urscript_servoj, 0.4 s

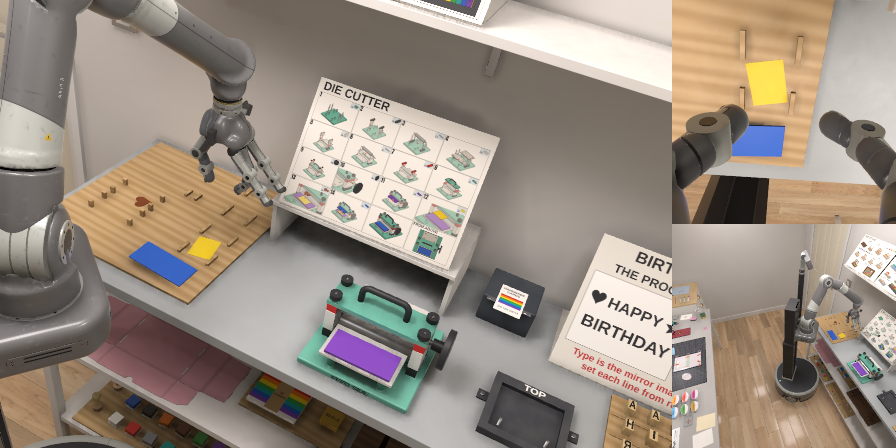R joints -65 22 -39 111 1 62 52, 478 256 194, 0 0 -100, 62 -79 0, 52, tips 0 -39 176, 30 125 157, 0 37 178, -30 125 157. Torso joints 794. Camera 45 -854 1011, 45 66 -60, 88 -46 15
servoj([-1.1273, 0.3879, -0.6858, 1.9304, 0.0110, 1.0820, 0.9082])
rq_move(168)
set_thumb([0.000, -0.039, 0.176])
set_index([0.030, 0.125, 0.157])
set_middle([0.000, 0.037, 0.178])
set_ring([-0.030, 0.125, 0.157])
set_torso([0.794])

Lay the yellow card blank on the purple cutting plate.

servoj([-1.0664, 0.3123, -0.5722, 2.0069, -0.0595, 1.0326, 0.4801])
